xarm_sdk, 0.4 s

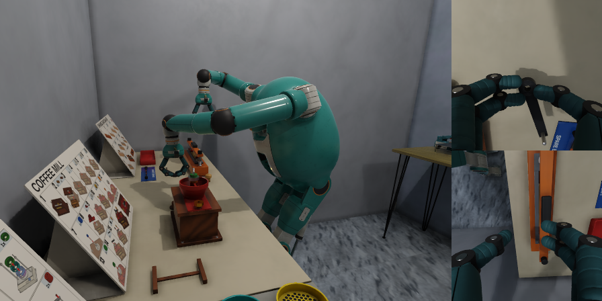R 343 -293 255, 1 0 -100, 100 1 1, 38, tips 0 -28 145, 12 27 146, -12 27 146. L 530 3 54, -5 0 -100, 100 3 -5, 11, tips 0 17 129, 12 -14 131, -12 -9 130. Base. Camera 633 1115 442, -28 -93 -24, -96 28 2
right.set_servo_cartesian([343.0, -293.2, 254.8, 179.2, 0.1, 90.4])
right.set_gripper_position(255)
right.move_thumb(0.0, -28.1, 145.4)
right.move_index(11.5, 26.6, 146.4)
right.move_middle(-11.5, 27.0, 146.5)
left.set_servo_cartesian([529.9, 2.9, 54.1, -177.3, 0.1, 91.8])
left.set_gripper_position(73)
left.move_thumb(0.0, 16.8, 129.4)
left.move_index(11.5, -13.6, 131.0)
left.move_middle(-11.5, -8.6, 129.7)
base.move(0.0, 0.0, 0.0)

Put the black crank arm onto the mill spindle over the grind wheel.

right.set_servo_cartesian([342.9, -293.0, 254.7, 179.2, 0.2, 90.4])
right.set_gripper_position(256)
right.move_thumb(0.0, -27.6, 145.3)
right.move_index(11.5, 26.5, 146.3)
right.move_middle(-11.5, 27.1, 146.4)
left.set_servo_cartesian([523.6, 42.5, 158.5, -177.2, 0.1, 104.7])
left.set_gripper_position(0)
left.move_thumb(0.0, 5.6, 122.4)
left.move_index(11.5, -1.0, 124.4)
left.move_middle(-11.5, -0.9, 125.0)
